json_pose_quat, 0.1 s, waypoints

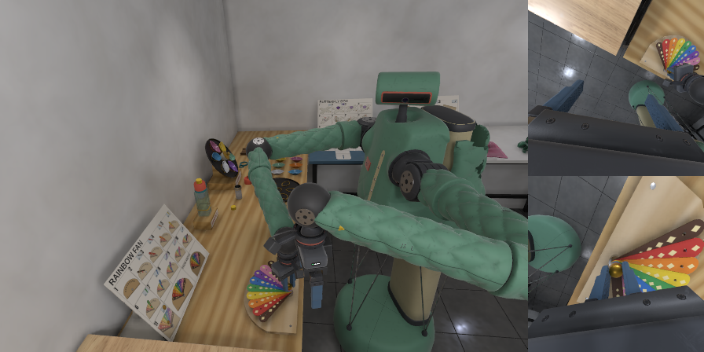R 568 330 55, 0 0 -100, 87 50 0, 22. L 556 616 382, 0 0 -100, 0 -100 0, 110. Base. Camera 668 1115 934, -5 -88 -47, -99 9 -7
{"right": {"position": [0.568, 0.330, 0.055], "rotation": [0.001, 0.501, 0.865, 0.000], "gripper": 0.022}, "left": {"position": [0.556, 0.616, 0.382], "rotation": [0.000, -1.000, 0.000, 0.001], "gripper": 0.110}, "base": [0.000, 0.000, 0.000]}

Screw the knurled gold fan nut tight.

{"right": {"position": [0.569, 0.329, 0.056], "rotation": [0.001, 0.494, 0.869, 0.000], "gripper": 0.032}}
